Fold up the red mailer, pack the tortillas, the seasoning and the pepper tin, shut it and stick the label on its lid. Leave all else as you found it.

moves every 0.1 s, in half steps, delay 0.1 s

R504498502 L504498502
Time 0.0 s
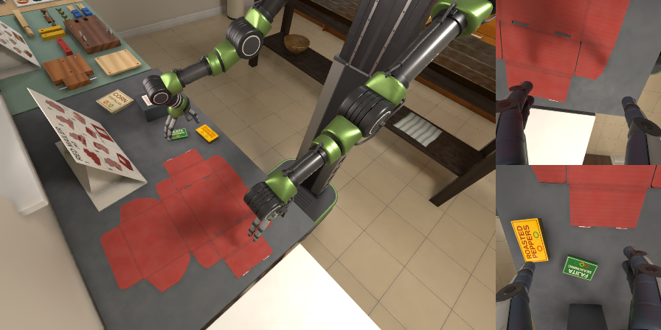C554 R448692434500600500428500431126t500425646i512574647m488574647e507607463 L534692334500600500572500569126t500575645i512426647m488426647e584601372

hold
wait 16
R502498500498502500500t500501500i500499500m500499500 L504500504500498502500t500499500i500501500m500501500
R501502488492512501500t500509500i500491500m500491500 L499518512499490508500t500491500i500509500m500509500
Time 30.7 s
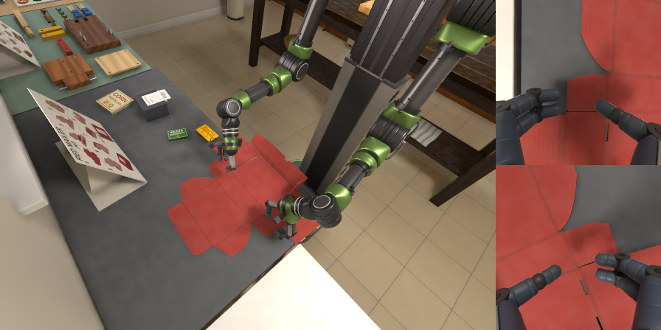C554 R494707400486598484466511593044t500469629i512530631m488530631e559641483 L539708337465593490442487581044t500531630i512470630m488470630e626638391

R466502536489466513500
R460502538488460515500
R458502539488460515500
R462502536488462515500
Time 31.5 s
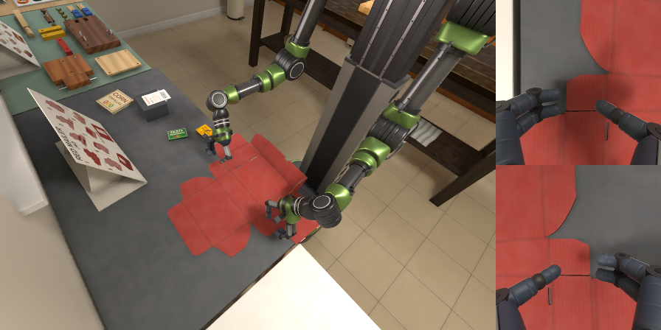C554 R484707408482593468435513575045t500468629i512530631m488530631e555640485 L539707337465593490443487581044t500531630i512470630m488470630e626638391

hold
hold
hold
L502498502
hold
L504498502
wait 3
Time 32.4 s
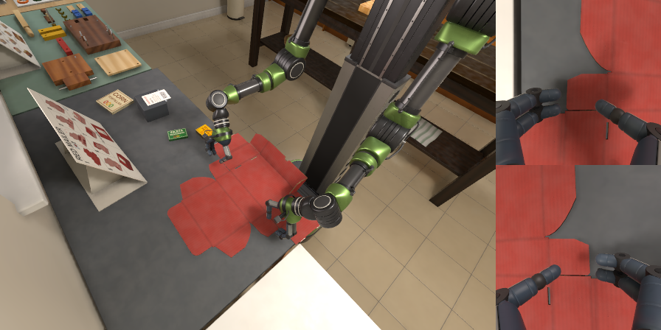C554 R484707408482593468435513575045t500468629i512530631m488530631e555640485 L540707337465593490443487581044t500531630i512470630m488470630e626638391

R502516502 L500516502
R502534502 L500534502
R504540502 L503540506
R506534501 L503534506
R512520499 L503522512
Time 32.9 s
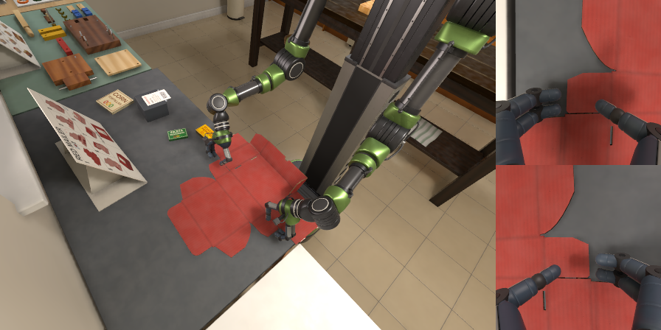C554 R484712409482593468435513575045t500468629i512530631m488530631e554640484 L539712338465593490443487581044t500531630i512470630m488470630e625638390

R516508498 L504508516
R520502500 L504502520
R520502500502500498500 L508500521502500498500
R522502498511496487500 L520502522509496489500m500499501
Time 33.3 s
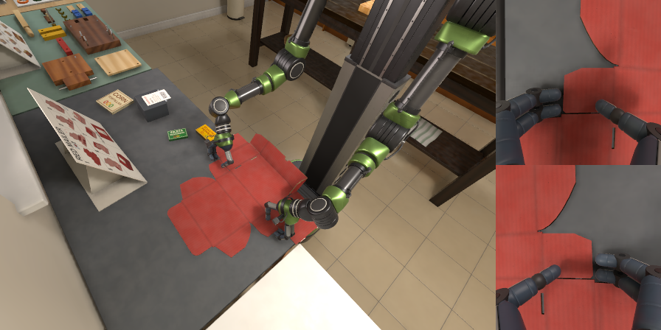C554 R486715408481593468435513575045t500468629i512530631m488530630e555640484 L540715340465593490443487581044t500531630i512470630m488470630e626638391

R518502496518490478500 L531502523518492478500
R502498496516492480500m500501501 L525498507516492480500
R485490495 L509490491
R482476498 L498476482
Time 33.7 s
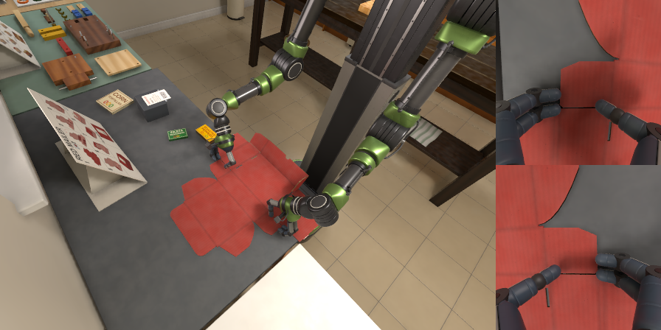C554 R489715408491596475434513574045t500468629i512530631m488531630e551639481 L544715343474597496439487578045t500531630i512470630m488469630e626639392

R486466501 L499466486
R496474502 L501472494
hold
hold
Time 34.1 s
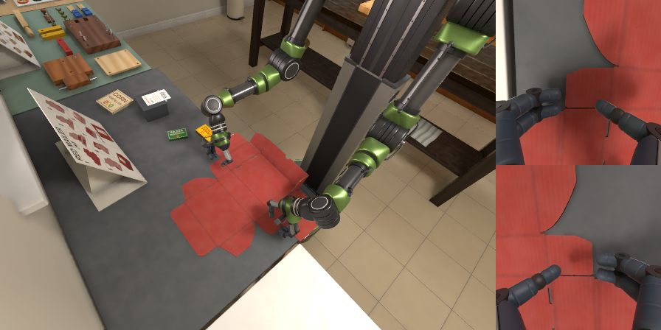C554 R486711407493597476434513574045t500468629i512530631m488531631e549638480 L544711341475597497438486577045t500531630i512470630m488469631e625638391

R500498500
hold
hold
hold
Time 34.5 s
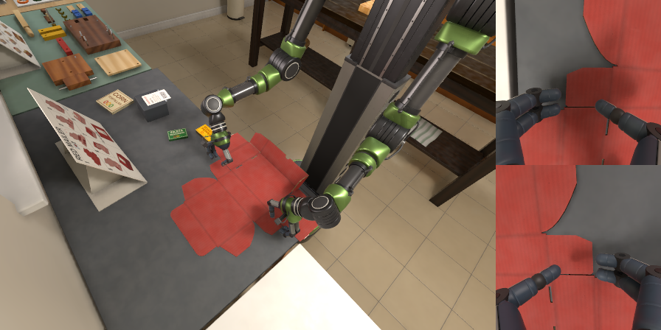C554 R486710407493597476434513574045t500468629i512530631m488531631e549638480 L544710341475597497438486577045t500531630i512470630m488469631e625638390

R528478501502514496500t500492509i500509509m500508509 L500500498512500497500
R552460497503530494500t500487515i500516515m500515515 L497504492525502491500
R559458488507540491500t500482513i500520513m500520513 L495504486533502489500
R550470479507544491500t500487507 L495502488535504488500
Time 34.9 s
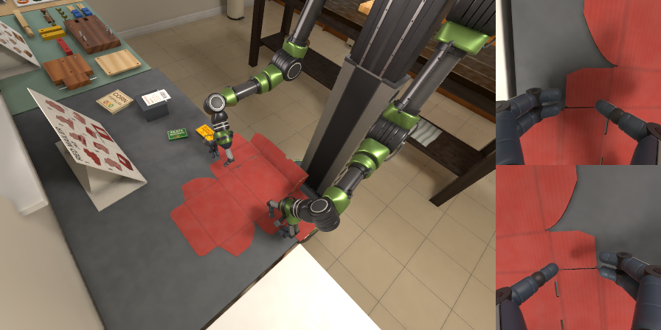C554 R490707407493597478440514579061t500461638i512539640m488539640e553640482 L543711340477597504438483577045t500531630i512470630m488469631e623637387

R537486472509544491500t500491503i500507502 L497500492523502492500
R529496471509542491500
R525498469509542491500 L500498502504500498500
R523498471509542491500
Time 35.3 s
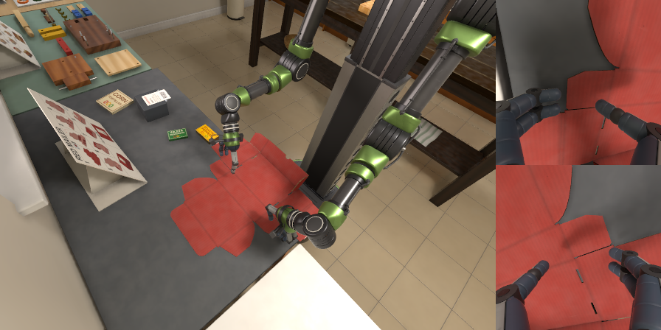C554 R498704403493599486464511593089t500447645i512553646m488553646e560641484 L543711338483597519438474574045t500531630i512470630m488469631e615631377

R523500469511542491500
R523502467513542491500
R528506459513542491500
R533510454511538493500
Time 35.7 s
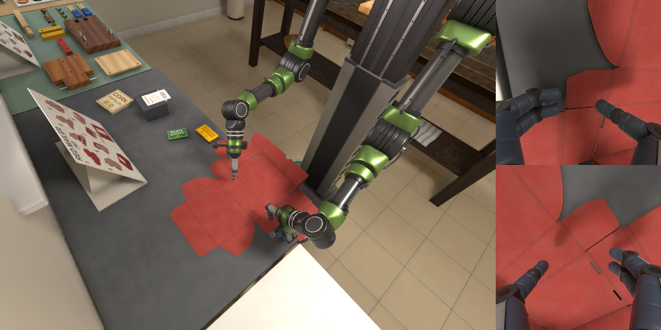C554 R502704397497600494490505599090t500446645i512553646m488553646e560641482 L543711339483597520438474574045t500531630i512470630m488469631e615630376

R530526461508526495500
R523542473
R513546489
R506540497
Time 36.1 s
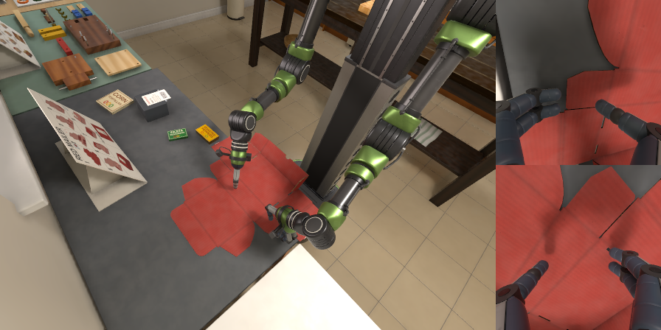C554 R507709390500600500509500600090t500446645i512553646m488553646e559640477 L543711339483597520438474574045t500531630i512470630m488469631e615630376

R502524502
Rt500499500
Ri500498501
hold
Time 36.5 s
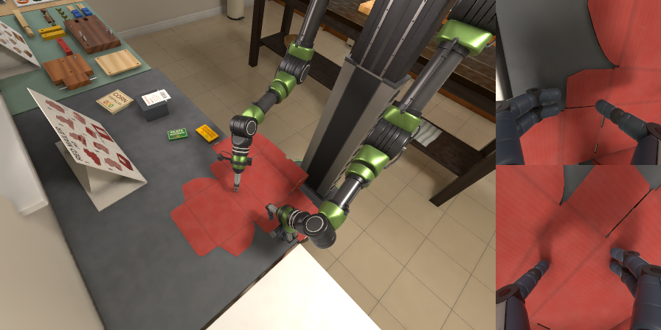C554 R507712389500600500509500600090t500447645i512554646m488554646e558639475 L543711339483597520438474574045t500531630i512470630m488469631e615630376

Rt500498500m500498501
Ri500497501
Rt500497500
hold
Ri500496502m500497502
Rt500496501 L498500500
Rm500496502
